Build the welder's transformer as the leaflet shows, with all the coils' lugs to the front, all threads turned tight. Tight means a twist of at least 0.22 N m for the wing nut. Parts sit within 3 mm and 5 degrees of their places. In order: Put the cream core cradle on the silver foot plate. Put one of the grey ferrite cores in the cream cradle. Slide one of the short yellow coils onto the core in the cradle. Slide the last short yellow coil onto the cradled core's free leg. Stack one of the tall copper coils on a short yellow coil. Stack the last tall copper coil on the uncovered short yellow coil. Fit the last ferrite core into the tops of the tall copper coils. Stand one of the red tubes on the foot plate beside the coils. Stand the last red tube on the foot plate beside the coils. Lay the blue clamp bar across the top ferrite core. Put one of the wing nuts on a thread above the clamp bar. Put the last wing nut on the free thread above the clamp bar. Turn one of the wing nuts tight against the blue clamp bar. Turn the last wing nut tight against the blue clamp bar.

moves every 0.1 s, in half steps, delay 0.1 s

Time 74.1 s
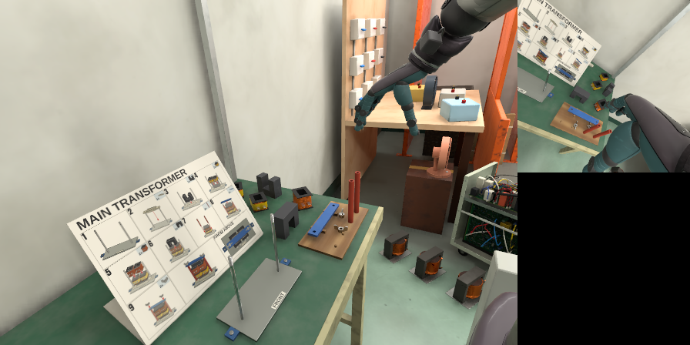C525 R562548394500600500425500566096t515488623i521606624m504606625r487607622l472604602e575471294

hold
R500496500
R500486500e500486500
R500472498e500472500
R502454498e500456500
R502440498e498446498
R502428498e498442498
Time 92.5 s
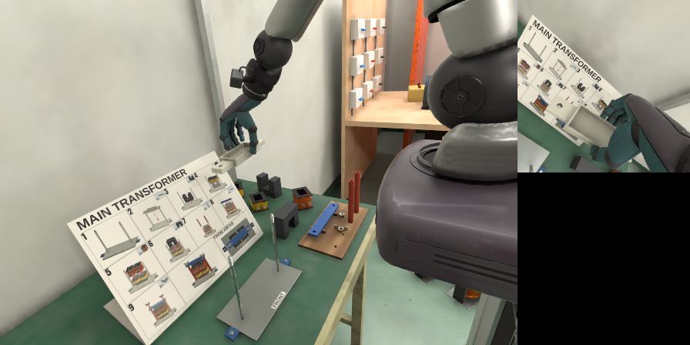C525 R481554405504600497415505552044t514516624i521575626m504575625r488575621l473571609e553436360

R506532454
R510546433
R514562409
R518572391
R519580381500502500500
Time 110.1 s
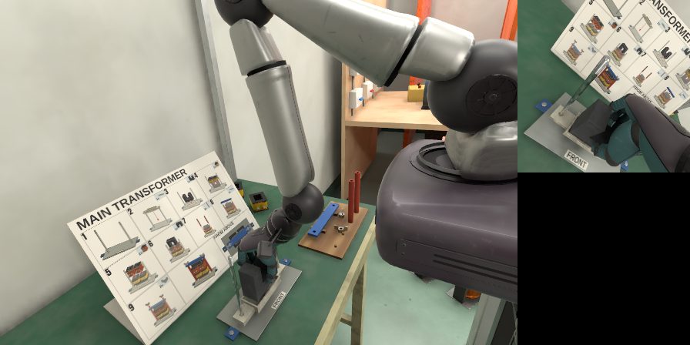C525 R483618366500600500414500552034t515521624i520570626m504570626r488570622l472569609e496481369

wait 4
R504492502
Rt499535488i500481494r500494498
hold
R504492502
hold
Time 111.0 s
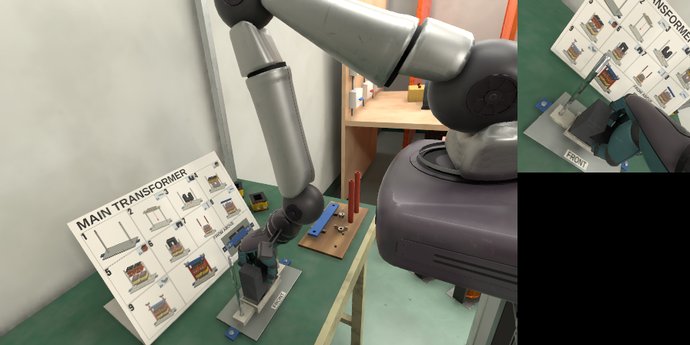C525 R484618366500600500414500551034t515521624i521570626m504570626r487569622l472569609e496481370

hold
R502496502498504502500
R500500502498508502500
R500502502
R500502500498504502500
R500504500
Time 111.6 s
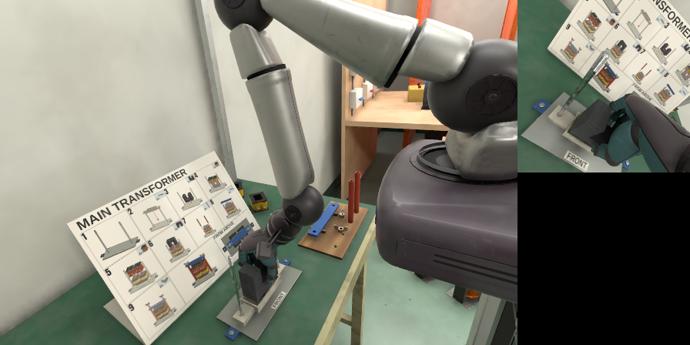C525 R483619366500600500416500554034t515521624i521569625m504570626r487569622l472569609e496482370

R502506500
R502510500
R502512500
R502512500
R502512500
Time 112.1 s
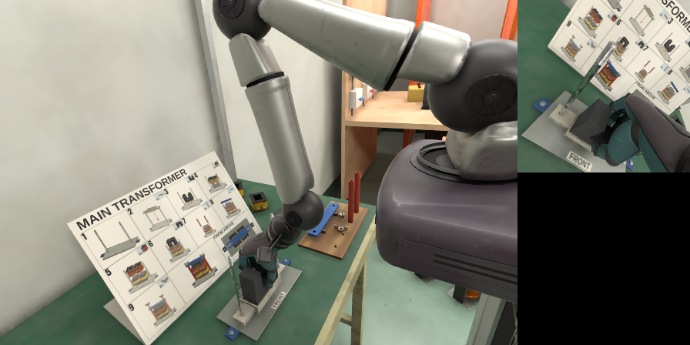C525 R483622366499600499416500554034t515521624i521569625m504570626r487569622l472569609e494485371

hold
R504502500
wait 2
R504498500t500528492i500486496m501492497r500496499l499499500
Rt500510498i500495499m500497499r500499500l500499500
R502498500t500499500i500501500m500501500r500501500l500501500
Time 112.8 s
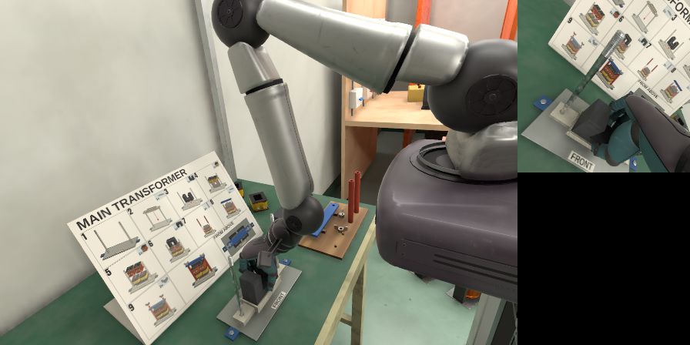C525 R483624366499600499416500554034t515520624i521570626m504570626r487570622l472569609e493488372

Rt500497500i500503500m500503500r500503500l500503500
Rt499495500i500505500m500505500r500505500l500505500
Rt499489499i500513499m500513499r500512500l501512500
Rt500492500i500510500m500510500l501510500
Rt500496500i500506500m500506500
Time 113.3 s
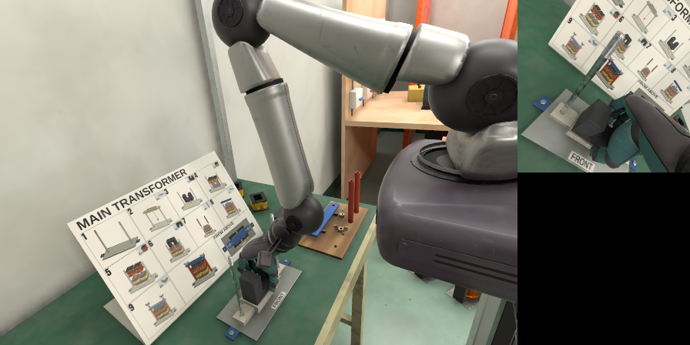C525 R483624366499600499416500554052t514512624i521579625m504579625r487578622l473578609e493488371

Rt501501500l500504500
Ri500499500
hold
Rt500501500
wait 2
R504486500
R504470500
R504440500
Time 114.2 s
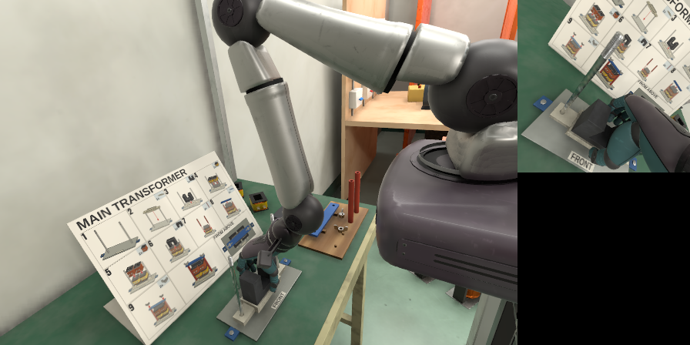C525 R483623366499600499416500554055t515512624i521582625m504582626r487583622l473584609e493488371

R504412500t500494500i500506500m500506500r500505500l500505500
R502386500t500482500i500518500m500517500r500517500l500512497
R502370500t500481500m500520500r500517500l500514496
R502362502t500485499r500513499l500511495
R503362508500502500500i500506499r500507499l499507497
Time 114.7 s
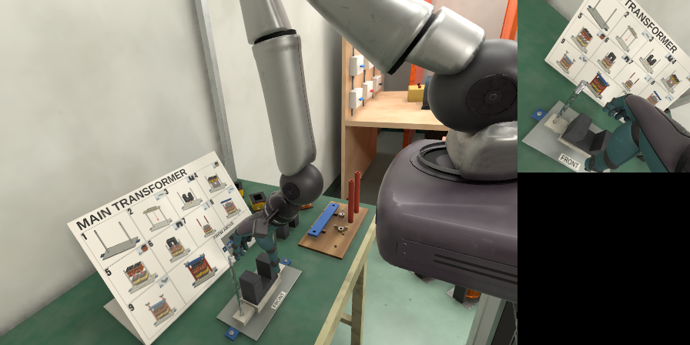C525 R483605366499600499416500554090t515494624i521599626m504600626r487599622l473597606e502470367

R504370526500506502500t500498500l499504498
R503382553500512502500
R502400589498520504500
R501416621498526504500
R501436647497532506500
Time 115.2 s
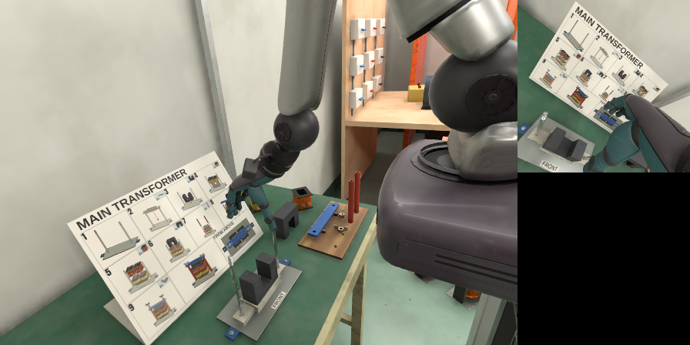C525 R483582375498600499420499560096t515491624i521603625m504603626r487603621l472601604e525446358

R504454661497536506500
R503478667497540506500
R503502671497542506500
R503524671497542506500
R503538671497542506500
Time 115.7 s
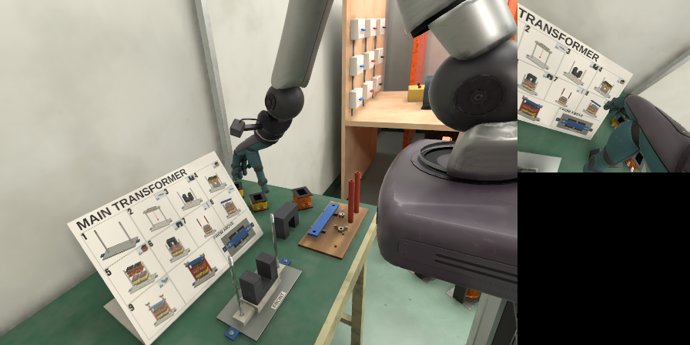C525 R483576405494600498437498577096t515491624i521603625m504603626r487604621l472600604e534444365

R503552669497542506500
R502562663497540506500
R502578655498536504500
R501592645498532504500
R502604639498528504500
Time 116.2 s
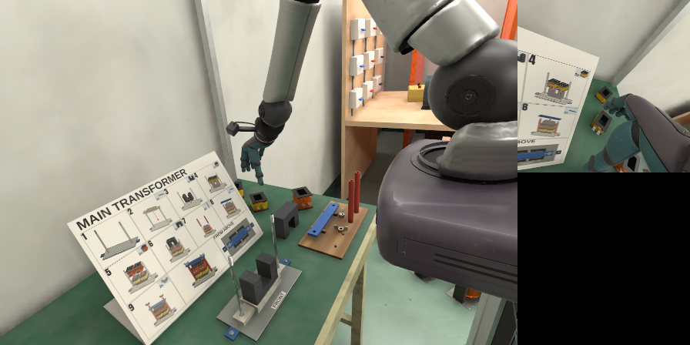C525 R483587437490599497459499591096t515491624i521603625m504603626r487604621l472600604e527456382

R503614631497524506500
R502614619497522506500
R503608605498518504500
R501586580500514504500
R501564554500510502500
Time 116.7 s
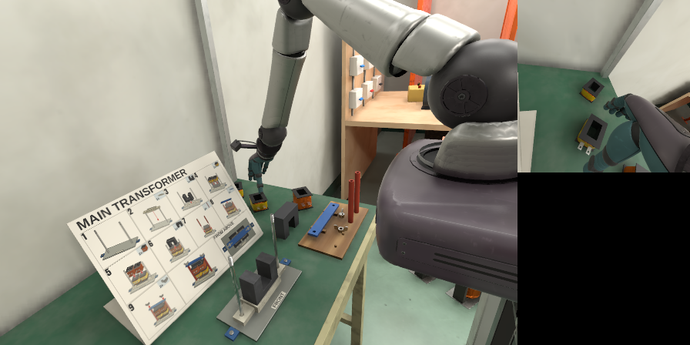C525 R483608461487599496474500596096t515491624i521603625m504603626r487604621l472600604e522477400

R501536530
R501518514
hold
hold
hold
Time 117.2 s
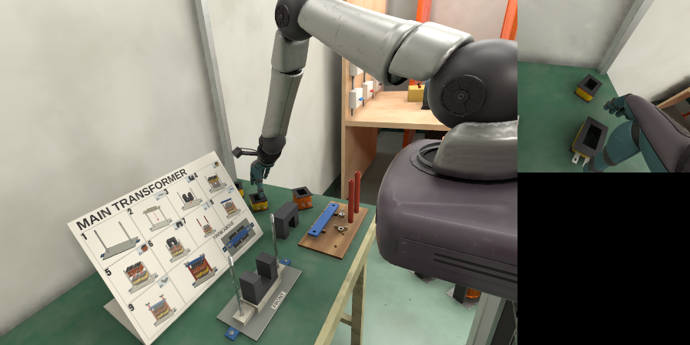C525 R483615466486599497477500597096t515491624i521603625m504603626r487604621l472600604e520487404

hold
hold
hold
hold
R500498496
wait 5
Rt500499500i501501500r500492501l499500500
Rt500498500i502502500m501502500r500468496l502481505
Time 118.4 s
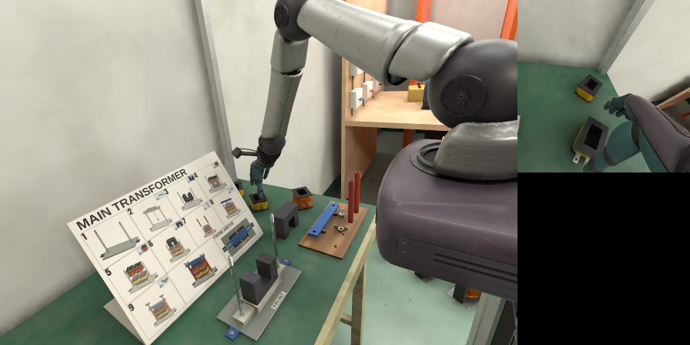C525 R483615466486599497477500597096t515491624i521603625m504603626r487603621l472600604e520487404

Rt500497499i502502499m502503499r502441471l506451496
Rr503448451l507440469
Rm502502500r502471451l504460452
Ri501504499l502487460
Rr500499491l500502483
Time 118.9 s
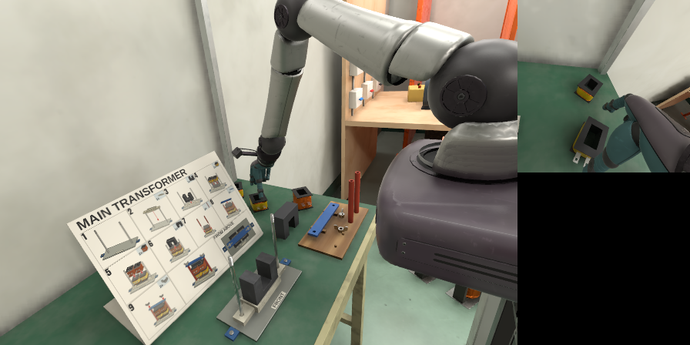C525 R483615466486599497477500597096t515488623i523601626m506606625r490541572l479537570e520487404

Rr500500498l500501495
Rr501500498
hold
Rt500510502i500494501m500495500r500500499l501500499
R502502500i500494501
R502504500t500508501i500496500
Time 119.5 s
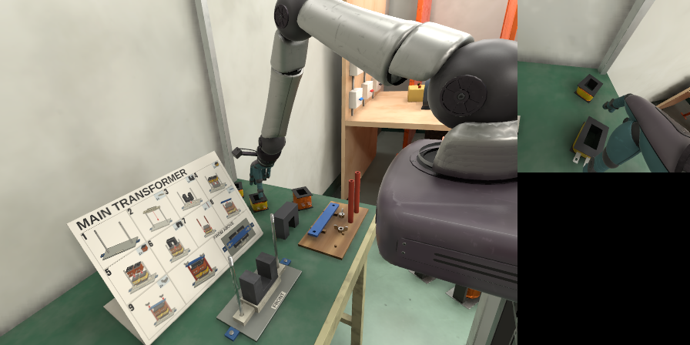C525 R483615466486599497477500597095t515492624i523601626m507604625r490540566l479539560e520487404

R502508500m500495500
R502510498
R500512498m500495500
R500516498t500504500i500506498m500499500
R500530498t500512501i500502499m500496500r500500498l500500498
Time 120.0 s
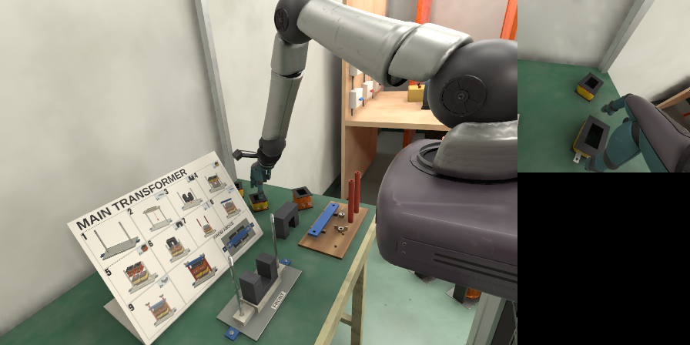C525 R483617466486599497477500597084t515498624i523595627m506597625r490540566l479539560e520488404

R502540498t500505500i501504498m500495500r501500500l500500499
R502540498t500503500r500500501
R502530500t500501499i501505498m500495500r500500501l500500501
R500518498t500498500m500495500
Ri500504498m500495500
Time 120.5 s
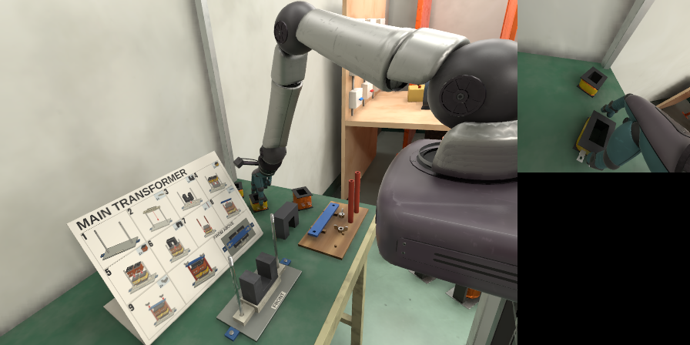C525 R483623466486599497477500597074t515504624i524595627m506591625r490540566l479539559e519493406

Ri500508498m500495500
Rt500499500i500509498m500495500
Rt500499500m500495500
Rm500495500
Rt500505500i500499500m500498499r500500499l500500499
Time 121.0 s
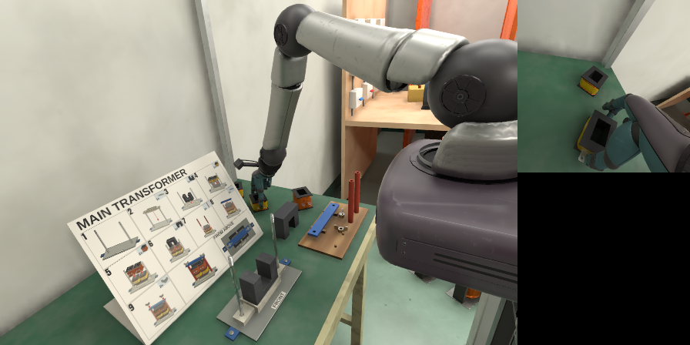C525 R483624466486599497477500597076t515502625i523602626m506585626r490540566l479539560e519495407

Rt500513500i500496501m500495499r500500497l500500497
Rt501522499i500492502m500491498l501500497
Rt501522499i500494501m500489498r500500497
R502498500t501521499i500494501m500486498r500500497l501501498
Rt500519498m500484497l501501498
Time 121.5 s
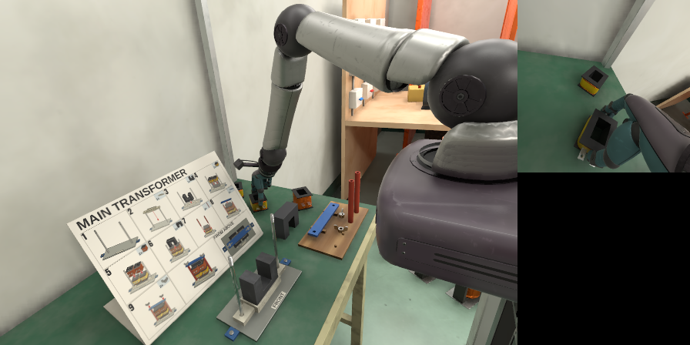C525 R483624466486599497477500597065t516508625i523590628m506585625r490540563l479539557e519495407

Rt500520498m500483497r500500497l500500498
Rr500500497l500500498
Rl500500498
Rt499520498r500501497l500501498
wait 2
Rr499501499l500501499
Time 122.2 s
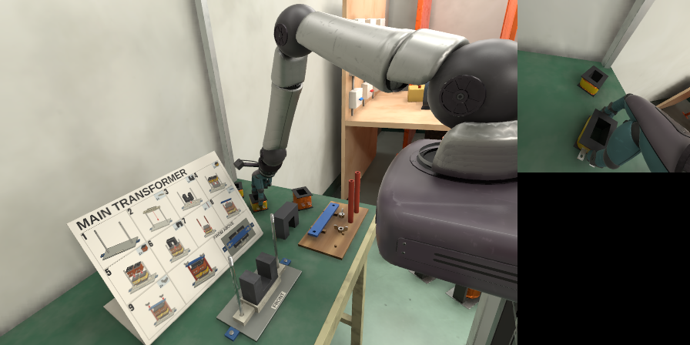C525 R483624466486599497477500597064t516507625i523589629m507585625r490541557l479541552e519495407

hold
hold
Ri500501499r500501499
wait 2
Rt499515499m500489498
Rt500504500i500501500m500497500
Rt500499500i500502500m500501500
Rt500497500m500504500
Rt500496500m500505500
hold
Rt500494500i500502500m500507500r500499502l500499501
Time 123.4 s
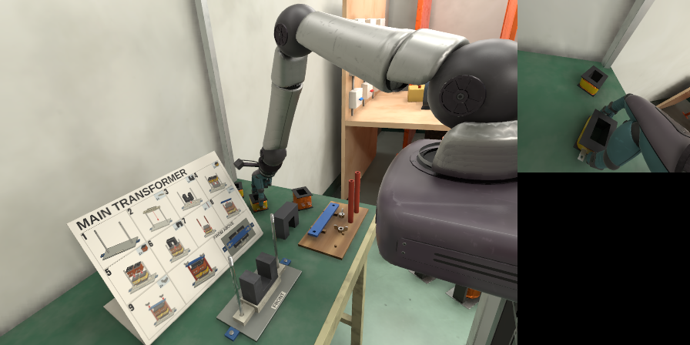C525 R483624466486599497477500597070t515504625i523590628m507588625r490542556l478542551e519495407

Rt500495500i500505499m500507500r500499504
R502496498i500504498l501498505
R502490498i501503498r500499507l500500504
R502480498i501502498r500499505l500499503
R500464498i500503499r500499504l500500502
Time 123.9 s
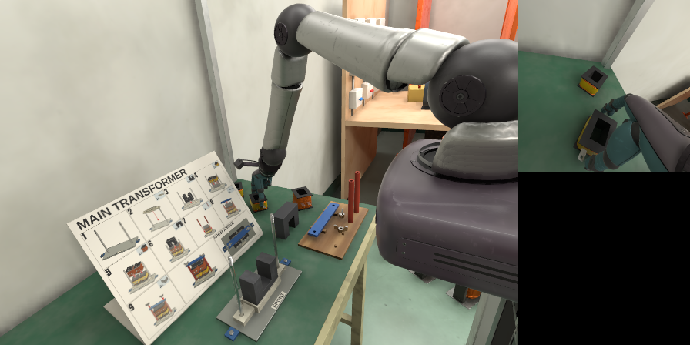C525 R483624466486599497477500597082t515498625i523593627m507596625r490541561l478540555e519494407

R500452498i500502499r500500502
R500450498r500500502l501500502
R502458498
Rl500500502
R502486500
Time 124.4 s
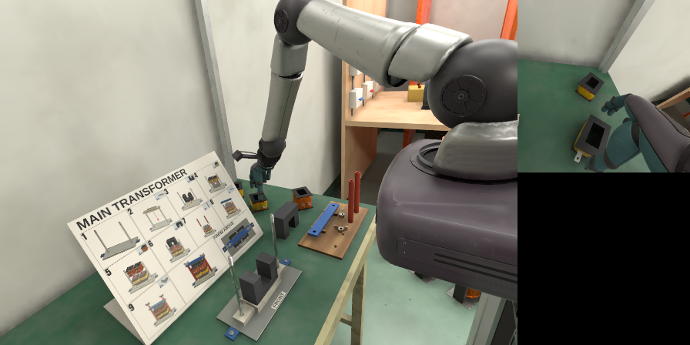C525 R483616466486599497477500597083t515498625i524596625m507596625r490540566l479540558e520488404

hold
Rl501499501
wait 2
R502506498
R502514498
R502532498
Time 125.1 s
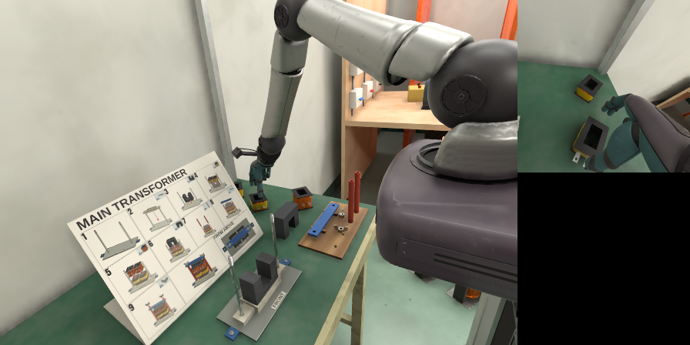C525 R483615466486599497477500597083t515498625i524596625m507596625r490540566l479539560e520487404

R502546500t500504500i500495500m500495500
R502548500
R500542498t500504500i500495500
R500524498t499504500i500495500m500495500
Rt499504500i500495500m500495500
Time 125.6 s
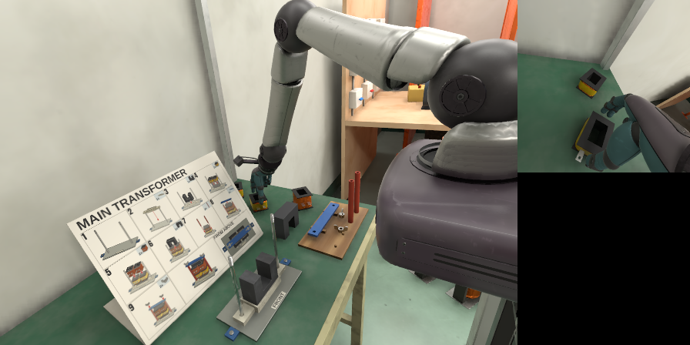C525 R483622466487599497477500597076t516501625i524591625m507592625r490540566l479539560e520493406

Rt500504500i500495500m500495500
Rt500504500i500495500m500495500
Ri500495500m500495500
Rt500499500i500500501m500495500
Rt500508500i500496500m500497499r500500499l500500499
Rt501517500i499492500m499493499r500500497l500500497
Rt501526498i499488499m499490498
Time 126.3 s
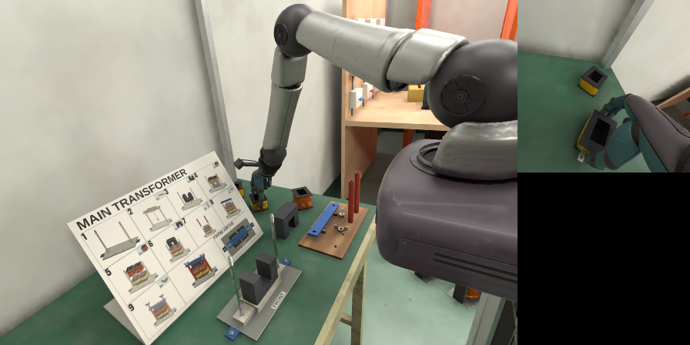C525 R483624466486599497477500597065t515505625i524585626m507585625r490540566l479539559e519494407

Rt501524498r500500497l501500497
Ri499487499m500488498r500500497l501501497
Rr500500497
Rr500500497l500500498
Rr500500497l500500498
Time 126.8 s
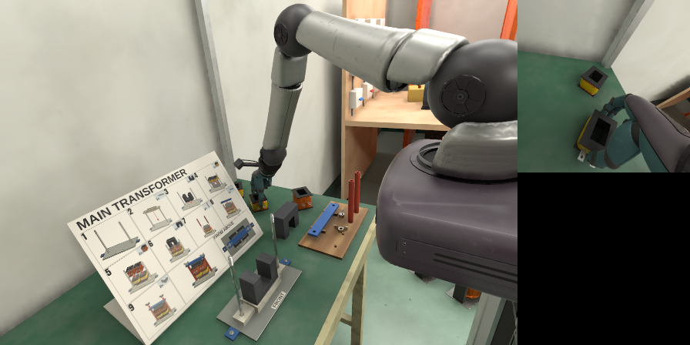C525 R483624466486599497477500597063t515507625i523585626m506585625r490540561l479540555e519494407

hold
hold
R502486498t501524497r500501498l500501498
R502470498
R500440500
R500410500r499501499l500501499
